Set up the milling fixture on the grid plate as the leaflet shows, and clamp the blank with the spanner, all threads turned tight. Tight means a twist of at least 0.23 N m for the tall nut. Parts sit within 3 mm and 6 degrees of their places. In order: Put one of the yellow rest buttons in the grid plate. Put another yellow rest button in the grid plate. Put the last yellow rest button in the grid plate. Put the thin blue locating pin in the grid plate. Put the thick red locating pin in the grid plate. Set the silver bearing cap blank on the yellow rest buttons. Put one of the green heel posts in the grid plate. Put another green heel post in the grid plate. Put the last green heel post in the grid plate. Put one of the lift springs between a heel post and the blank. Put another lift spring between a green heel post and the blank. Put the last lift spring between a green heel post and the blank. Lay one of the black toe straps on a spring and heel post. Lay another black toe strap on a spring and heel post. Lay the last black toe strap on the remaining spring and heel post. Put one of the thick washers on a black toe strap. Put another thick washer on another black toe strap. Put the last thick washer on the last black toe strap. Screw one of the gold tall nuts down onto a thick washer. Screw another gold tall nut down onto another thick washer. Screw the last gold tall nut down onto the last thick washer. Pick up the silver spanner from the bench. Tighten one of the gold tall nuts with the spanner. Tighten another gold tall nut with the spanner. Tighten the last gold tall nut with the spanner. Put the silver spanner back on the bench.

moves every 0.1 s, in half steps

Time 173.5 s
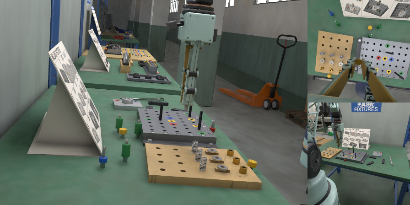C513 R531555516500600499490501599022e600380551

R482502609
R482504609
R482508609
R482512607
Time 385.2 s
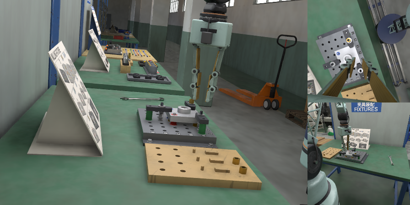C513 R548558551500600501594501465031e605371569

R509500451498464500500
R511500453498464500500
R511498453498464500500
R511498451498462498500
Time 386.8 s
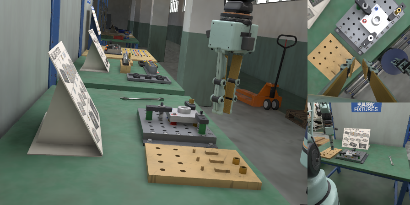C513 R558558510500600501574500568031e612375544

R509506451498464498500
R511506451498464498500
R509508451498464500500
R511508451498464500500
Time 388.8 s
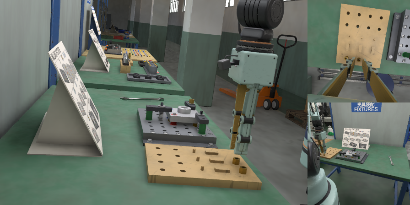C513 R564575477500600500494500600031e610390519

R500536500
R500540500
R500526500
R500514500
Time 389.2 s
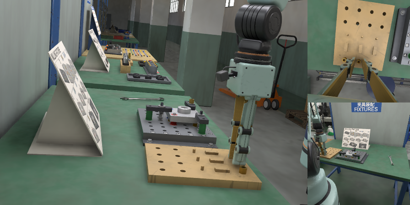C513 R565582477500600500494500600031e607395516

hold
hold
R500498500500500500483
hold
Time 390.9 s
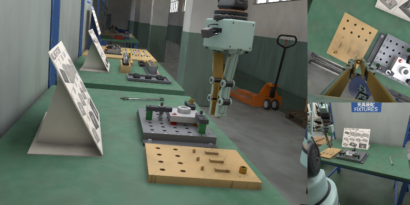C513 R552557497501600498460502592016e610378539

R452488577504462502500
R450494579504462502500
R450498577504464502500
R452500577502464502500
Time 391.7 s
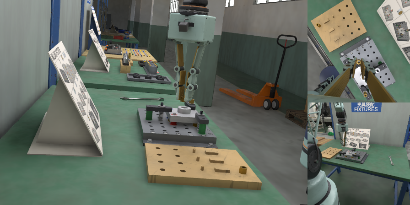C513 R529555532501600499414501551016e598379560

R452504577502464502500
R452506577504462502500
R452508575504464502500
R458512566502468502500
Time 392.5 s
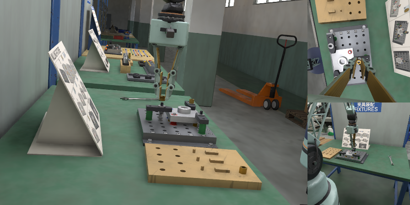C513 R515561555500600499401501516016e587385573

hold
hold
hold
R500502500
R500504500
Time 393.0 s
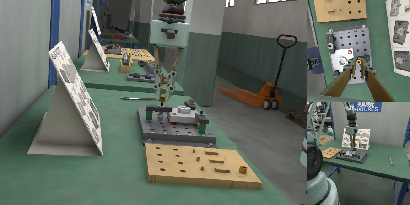C513 R515562554500600500401500516016e587385572

R498508500
R500510500
R500510500
R500508500
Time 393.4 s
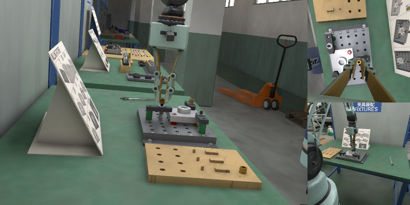C513 R515564554500600500401500516016e585386572

R500508500
hold
R500500500
hold
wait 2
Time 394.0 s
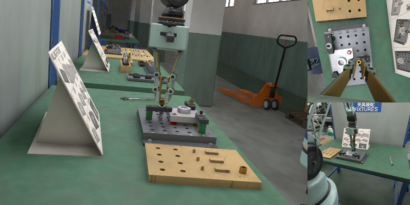C513 R515564555500600500401500516016e585386572

hold
hold
R500500500500520500500
R500500500500544500500
R500500500500562500500
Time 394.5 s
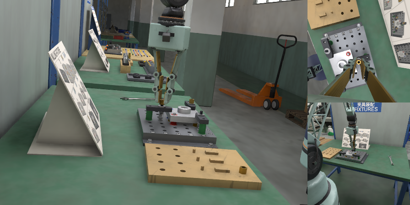C513 R515564555500600500407500538016e585386572

R500500500500574500500
R500500500500578500500
R500500500500578500500
R500500500500580500500
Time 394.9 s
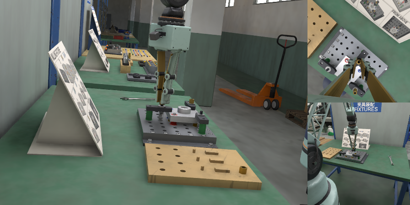C513 R515564554500600500445500583016e585386572

R500500500500580500500
R500500500500580500500
R500500500500580500500
R500500500500580500500
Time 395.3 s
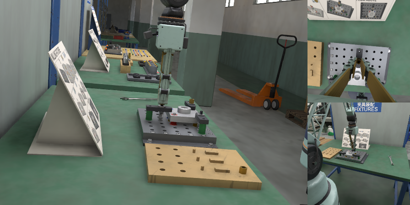C513 R515564554500600500503500600016e585387572

R500500500500580500500
R500500500498580500500
R500500500500580500500
R500500500500580500500
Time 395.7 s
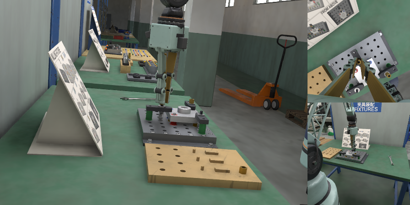C513 R515565554500600500560500580016e585387572

R500500500500580500500
R500500500498580500500
R500500500500580500500
R500500500500580500500
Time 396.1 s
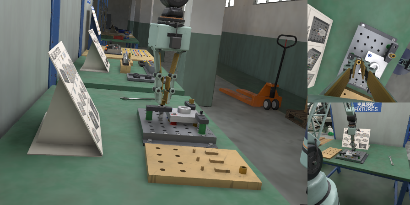C513 R515565554500600500595500530016e585387572

R500500500500580500500
R500500502500580500500
R500500500500580500500
R500500500500580500500
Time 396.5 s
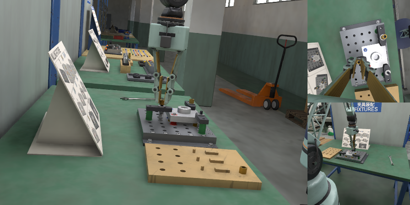C513 R515565554500600500595500469016e585387572

R500500500500580500500
R500500500500580500500
R502500500500578500500
R502500500500566500500
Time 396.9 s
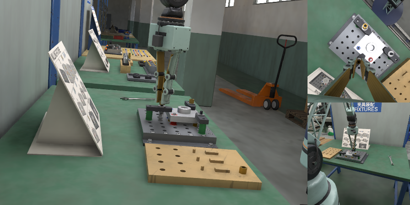C513 R515565554500600500561500421016e585387572

R502500500500552500510
R502500500500530500507
hold
hold
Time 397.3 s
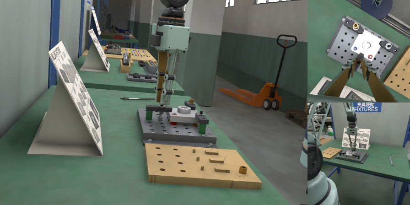C513 R515565554500600500545500411023e585387572

hold
hold
R498500500500480500500
R498500500500456500500
R500500500500436500500
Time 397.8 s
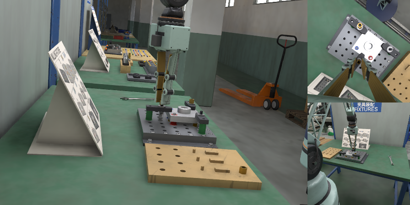C513 R515565554500600500559500420023e585387572

R502500500500424500500
R500500500500420500500
R500500500500420500500
R500500500500418500500
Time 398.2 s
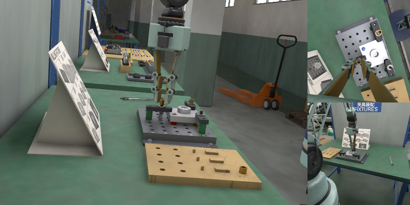C513 R515565554500600500592500460023e585387572

R500500500500418500500
R500500500500420500500
R500500500500420500500
R500500500500420500500
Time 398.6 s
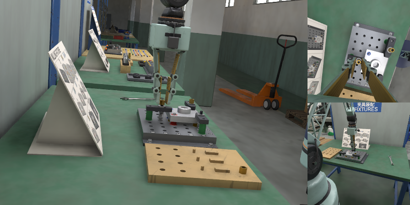C513 R515565554500600500596500528023e585387572

R500500500500420500500
R500500500500418500500
R500500502500418500500
R500500502500420500500
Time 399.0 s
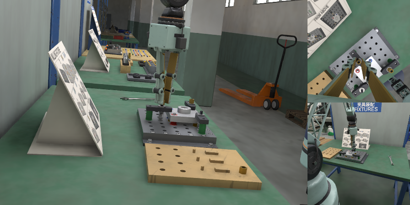C513 R515565554500600500561500579023e585387572

R500500500500420500500
R500500498500418500500
R500500500500420500500
R500500500500420500500
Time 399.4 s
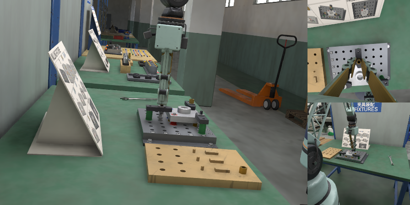C513 R515565554500600500504500600023e585387572

R500500500500420500500
R500500500500418500500
R500500500500418500500
R500500500500420500500
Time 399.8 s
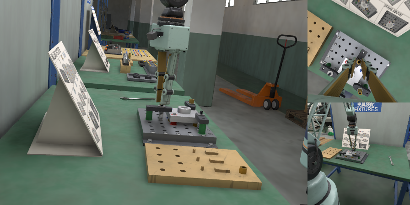C513 R515565554500600500444500583023e585387572

R500500500500420500500
R500500500500420500500
R500500500500420500500
R500500500500420500500
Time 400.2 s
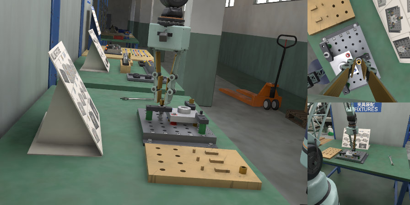C513 R515565554500600500406500535023e585387572

R500500500500418500500
R500500500500418502500
R500500500500420502500
R500500500500420500500
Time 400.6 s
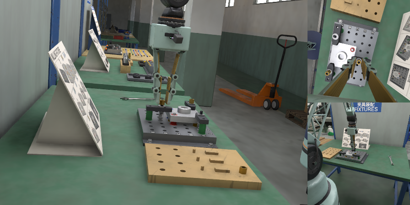C513 R515565554500600500402500481023e585386572

R500500500500418500500
R500500500500420500500
R500500500500432500500
R498500500500446500500
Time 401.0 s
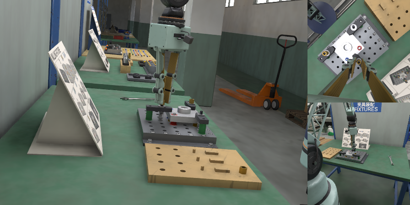C513 R515565554500600500434500425023e585387572

R500500500500466500500
hold
hold
R500500500500502500491
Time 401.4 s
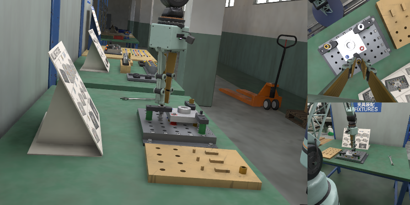C513 R515565554500600500446500416023e585387572

hold
hold
hold
R500500500500500500496
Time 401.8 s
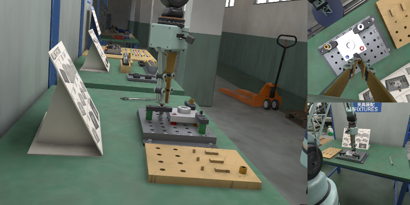C513 R515565554500600500446500416016e585387572

hold
hold
R500500500500520500500
R500500500500544500500
R500500500500562500500
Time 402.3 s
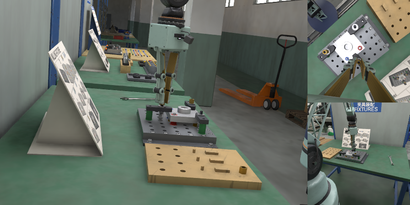C513 R515565554500600500429500430016e585387572

R500500500500574500500
R500500500500580500500
R500500500500582500500
R500500500500580500500
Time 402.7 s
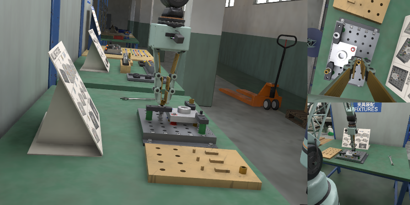C513 R515565554500600500403500476016e585387572

R500500500500580500500
R500500500500580500500
R500500500500582500500
R500500500500582500500
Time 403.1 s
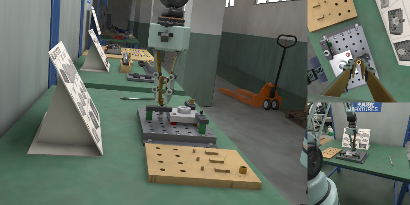C513 R515565554500600500410500545016e585387572

R500500500500580500500
R500500500500580500500
R500500500500582500500
R500500500500582500500
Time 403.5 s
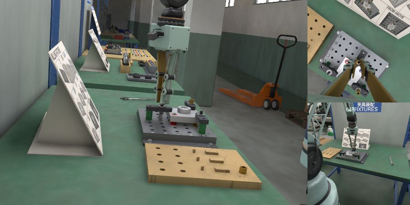C513 R515565554500600500453500589016e585387572

R502500500500580500500
R502500500500580500500
R502500500500582500500
R500500500500582500500
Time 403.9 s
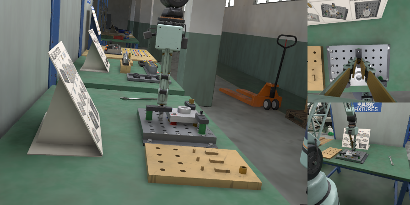C513 R515565554500600500514500599016e585387572

R502500500500580500500
R502500500500580500500
R502500500500580500500
R500500500498580500500
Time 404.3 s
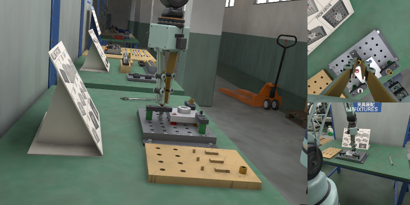C513 R515565554500600500569500573016e585387572

R500500500498582500500
R500500500500582500500
R500500500500580500500
R500500500500580500500
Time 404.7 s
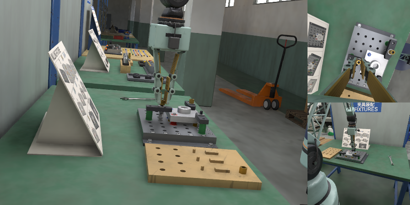C513 R515565555500600500598500519016e585387572

R500500500500582500500
R500500500500582500500
R500500500498580500500
R500500500500580500500
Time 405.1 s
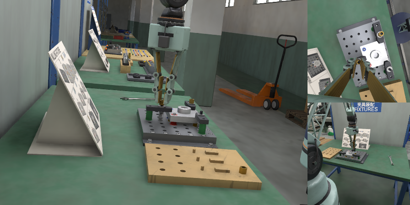C513 R515565555500600500591500458016e585387572

R500500500500580500500
R500500500500580500500
R500500500500570500500
R500500500500556500510
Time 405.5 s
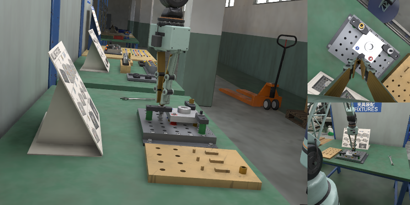C513 R515565554500600500559500419016e585387572

R500500500500534500507
hold
hold
hold
hold
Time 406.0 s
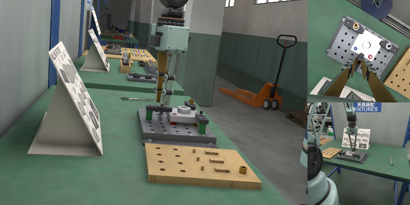C513 R515565555500600500546500411024e585387572

R500500500500478500500
R500500500500456500500
R500500500500438500500
R500500500500424500500
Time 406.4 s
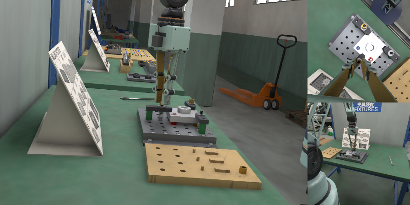C513 R515565554500600500569500428024e585387572

R500500500500418500500
R500500500500420500500
R500500500500420500500
R500500500500420500500
